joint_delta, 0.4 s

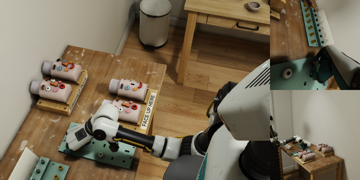R joints 5 6 96 25 -61 -54, 491 -226 18, 26 -18 -95, 70 71 6, 8, tips 18 30 106, 18 64 108, 6 43 74, -10 40 66, -21 39 60. Torso joints 446. Base. Camera 140 286 1107, 15 -60 -78, -97 -25 1

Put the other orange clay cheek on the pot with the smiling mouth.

R498500488506517492500t500500500i500500500m500500499r500500500l500500500 B500500500
